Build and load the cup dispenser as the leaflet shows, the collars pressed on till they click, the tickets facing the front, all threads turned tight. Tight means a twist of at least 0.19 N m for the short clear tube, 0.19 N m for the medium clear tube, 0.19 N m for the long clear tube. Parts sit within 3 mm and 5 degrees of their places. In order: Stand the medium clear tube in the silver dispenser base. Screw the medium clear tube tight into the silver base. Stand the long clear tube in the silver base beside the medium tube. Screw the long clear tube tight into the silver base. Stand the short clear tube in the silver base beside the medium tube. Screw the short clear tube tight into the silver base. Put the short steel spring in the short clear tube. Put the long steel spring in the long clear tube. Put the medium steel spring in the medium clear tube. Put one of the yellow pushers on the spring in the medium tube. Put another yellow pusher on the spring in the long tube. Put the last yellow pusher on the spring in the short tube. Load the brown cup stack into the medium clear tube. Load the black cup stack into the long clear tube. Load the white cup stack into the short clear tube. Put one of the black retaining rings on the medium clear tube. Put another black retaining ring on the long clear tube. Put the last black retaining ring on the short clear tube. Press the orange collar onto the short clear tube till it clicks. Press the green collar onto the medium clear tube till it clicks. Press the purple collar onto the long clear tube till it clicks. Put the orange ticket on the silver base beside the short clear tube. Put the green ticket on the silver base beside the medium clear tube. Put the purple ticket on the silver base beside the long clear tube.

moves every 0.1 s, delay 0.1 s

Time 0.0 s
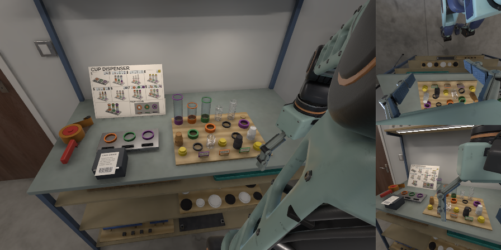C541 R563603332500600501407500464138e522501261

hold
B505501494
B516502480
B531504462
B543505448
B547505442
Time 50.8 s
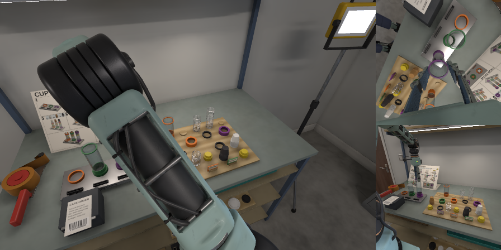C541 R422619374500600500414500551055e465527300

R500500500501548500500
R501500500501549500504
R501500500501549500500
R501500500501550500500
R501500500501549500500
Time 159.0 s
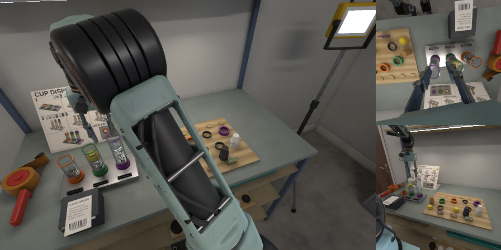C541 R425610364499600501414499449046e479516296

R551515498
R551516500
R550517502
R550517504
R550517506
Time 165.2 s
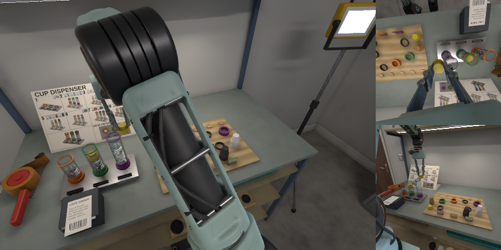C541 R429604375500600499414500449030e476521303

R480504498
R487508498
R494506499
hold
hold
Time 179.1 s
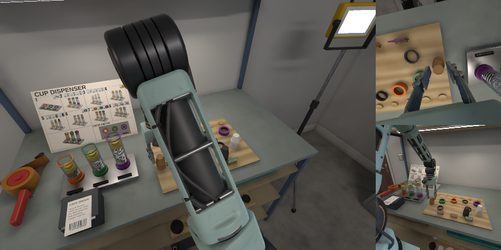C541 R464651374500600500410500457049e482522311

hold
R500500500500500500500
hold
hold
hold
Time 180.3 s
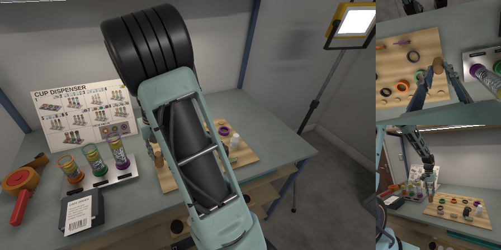C541 R462641370500600500410500457032e484517303

R481471468
R477473464499499500500
R474474462499498499500
R470474467
R465474473499498500500
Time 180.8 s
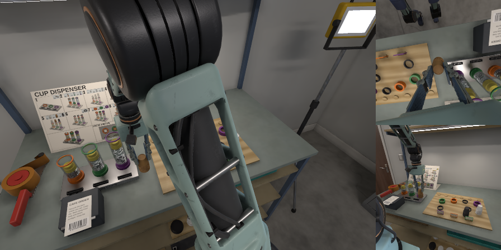C541 R449626351501600501411501454032e489509288

R460474485
R456474497500499500500
R455476507500498500500
R454478515
R456481521500498501500
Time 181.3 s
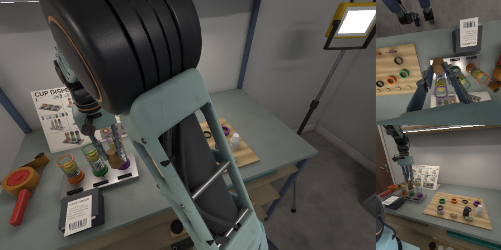C541 R425612350501600500413501451032e481513289

R458483524e470522517
R462486524500499501500
R465489522
R469493519
R475498516
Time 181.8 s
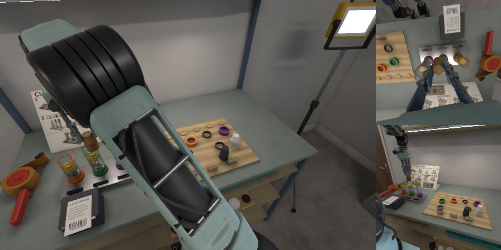C541 R405604361501600499414500450032e466526299

R482504512501499501500
R489508508
R494506504
hold
hold
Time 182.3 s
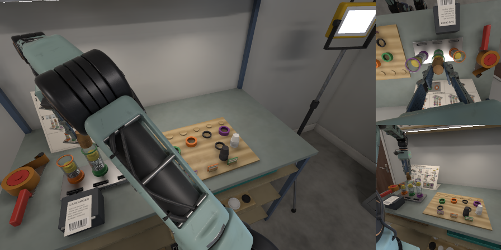C541 R399606365500600500414500449032e462532303

hold
R501504501
R501508501499500500500
R501509501
R500507500
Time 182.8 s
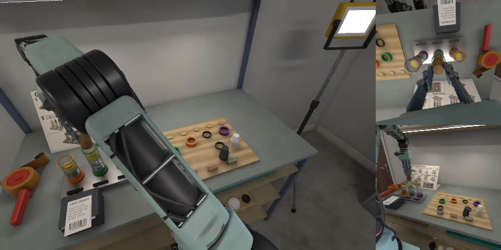C541 R400609365500600499414500449032e462532303

hold
R500501500
hold
hold
R500508500
R500516500
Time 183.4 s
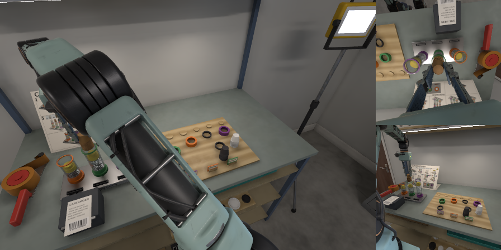C541 R400611365500600499414500449032e461532303

R500519500
R500518499
R500515499
R500512500500500500516
R500507500
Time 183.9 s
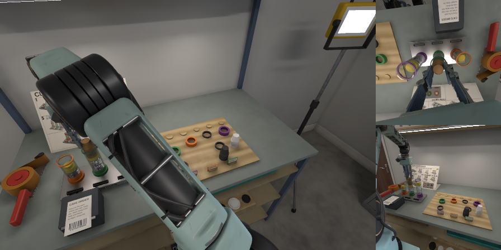C541 R400620365500600499414500449033e460534304

hold
hold
hold
hold
R500488500
R503476500
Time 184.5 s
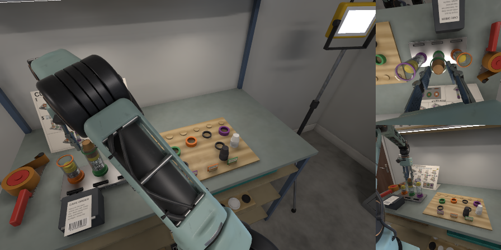C541 R400620365500600499414500449048e460534304

R515473499
R529479499
R542487498
R550495497
R555502497
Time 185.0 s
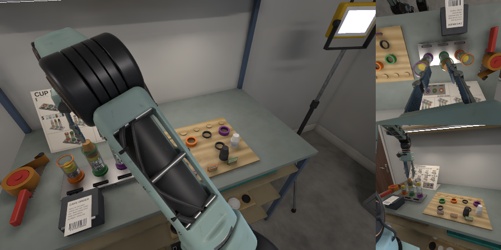C541 R414610365500600500414500449048e472521299

R554506497
R553508498
R553509498
R553509498
R553509500
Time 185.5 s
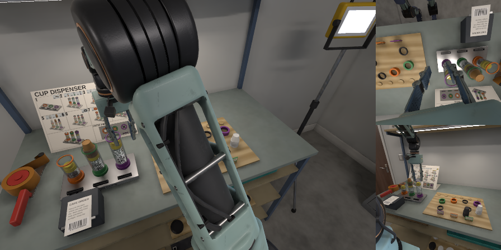C541 R443613364499600500414499449048e488511293

R552509502e517492494
R552510503e515494496
R552510505e515495499
R553510507
R552511509
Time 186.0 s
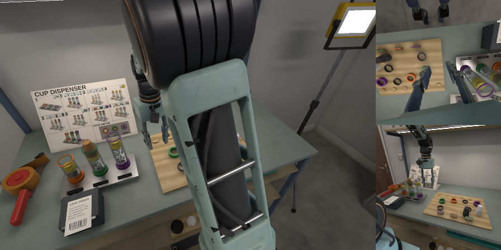C541 R472619366500600500414500449048e497508292

R552511511
R551510513
R550510514
R550511516
R549511518
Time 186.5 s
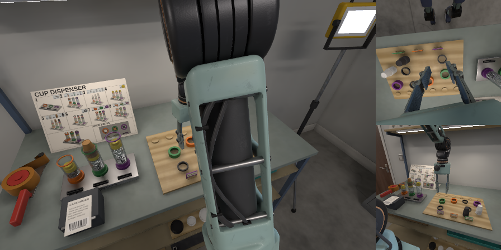C541 R500625373500600500414500449048e503509299

R548511519
R547512519
R544513516
R539513514
R532513513501500500500e507511519
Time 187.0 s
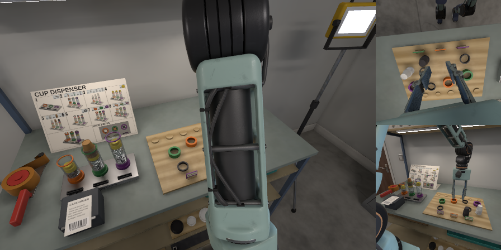C541 R526631383500600499414500449048e508515312

R525514510
R517514507
R511512504
R505507502
hold
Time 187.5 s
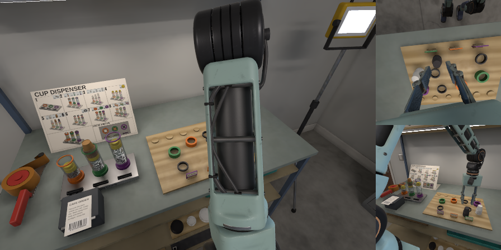C541 R536638387500600500414500449048e511520318

hold
hold
R501510501
R501520503
R501524503
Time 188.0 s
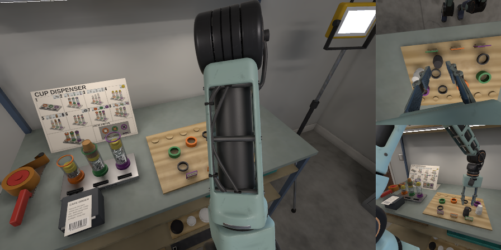C541 R537641387500600500414500449048e511521321

R501521502
R500516500
R500513500
hold
R500502500
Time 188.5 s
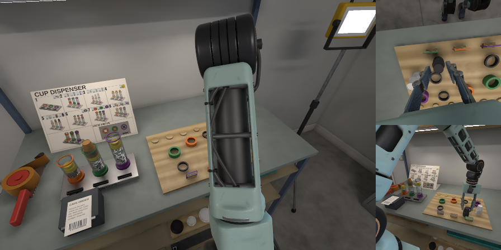C541 R537651388500600500414500449048e511525325

hold
R500500500500500500477
hold
hold
hold
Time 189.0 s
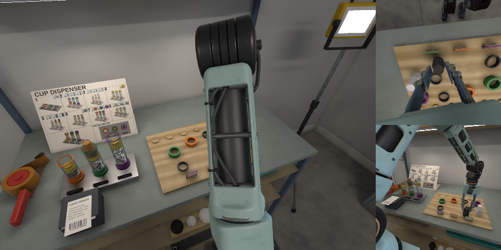C541 R537651388500600500414500449033e511525325

hold
hold
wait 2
R498491500
R496482500
R489475498
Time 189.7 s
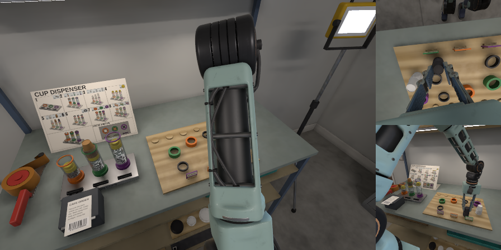C541 R536648388500600500414500449032e511523323

R480473497
R469473497
R461473496
R457475495
R455478495
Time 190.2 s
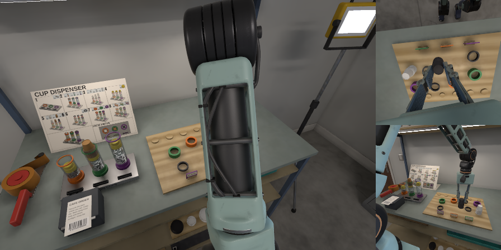C541 R521634386500600501414501449032e505516312

R453480495
R453480495e484494484
R452480495500500500500
R452481494
R453481495
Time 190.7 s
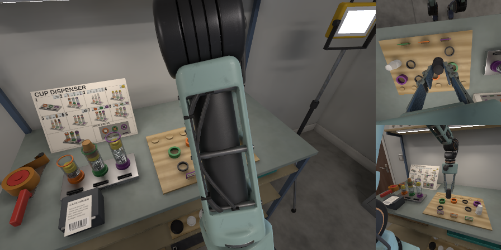C541 R495623383501600500414501449032e497513303

R453481495
R452481495
R452481495
R451481495
R452481495
